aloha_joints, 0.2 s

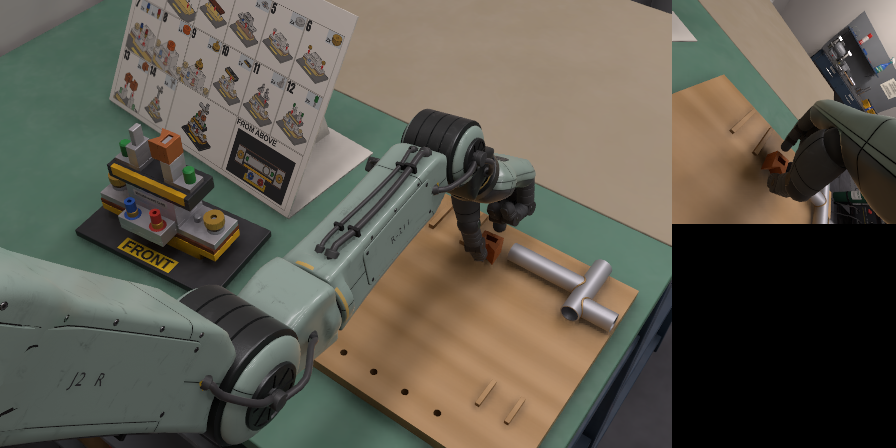R joints 15 28 64 -10 -55 -4, 744 -200 53, -4 -20 -98, 98 -21 0, 25, tips 19 26 149, 20 86 150, 8 53 89, -13 48 80. Torso joints 807. Base. Camera 15 -265 819, 64 25 -73, 36 -93 -1
[0.259, 0.496, 1.124, -0.171, -0.965, -0.066, 0.21, 0.019, 0.026, 0.149, 0.020, 0.086, 0.150, 0.008, 0.053, 0.089, -0.013, 0.048, 0.080, 0.807, 0.000, 0.000, 0.000]

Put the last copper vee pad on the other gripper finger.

[0.259, 0.497, 1.106, -0.173, -0.947, -0.062, 0.21, 0.020, 0.026, 0.149, 0.020, 0.086, 0.150, 0.008, 0.053, 0.089, -0.013, 0.048, 0.080, 0.807, 0.000, 0.000, 0.000]
